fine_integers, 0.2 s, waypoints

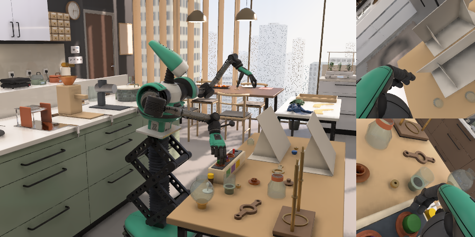R 501 -309 885, 0 -1 -100, 58 -81 1, 46, tips 15 16 124, 24 77 125, 6 77 125, -10 41 64, -22 39 57. L 415 456 1175, 0 0 -100, -100 0 0, 96, tips 15 12 123, 21 -106 124, 4 -106 125, -13 -107 122, -28 -104 102. Base. Camera 1040 -1907 1470, -43 88 -21, 90 44 0
50098,-30920,88513,29831,9605,29,4571,1466,1640,12393,2355,7699,12496,614,7723,12471,-1022,4098,6357,-2160,3867,5741,41523,45565,117543,22213,-22204,-25,9600,1504,1198,12309,2111,-10566,12424,398,-10619,12530,-1255,-10691,12154,-2814,-10437,10222,0,0,0

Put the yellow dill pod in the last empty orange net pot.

50116,-30916,88579,29832,9603,29,4573,1475,1604,12394,2352,7633,12489,610,7732,12467,-1022,4098,6557,-2060,3867,5941,41512,45566,117547,22214,-22204,-25,9600,1504,1198,12309,2111,-10564,12424,398,-10618,12530,-1256,-10691,12154,-2815,-10437,10222,0,16,-1
